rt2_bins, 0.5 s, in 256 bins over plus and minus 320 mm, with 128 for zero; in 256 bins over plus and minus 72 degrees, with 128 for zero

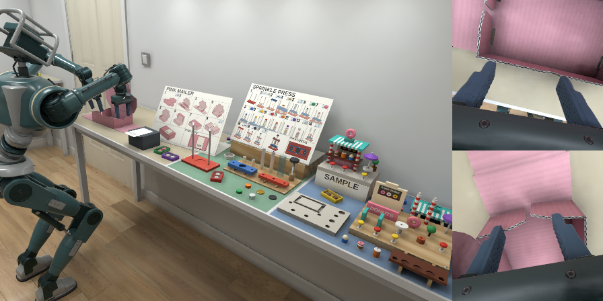R 492 -16 72, 2 0 -100, -100 -5 -2, 59. L 412 121 98, 25 2 -97, 6 -100 0, 76. Base. Camera -487 -1514 600, 74 55 -39, 62 -78 7

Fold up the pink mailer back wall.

0 128 129 128 128 128 128 116 131 144 131 127 138 127 168 128 128 128
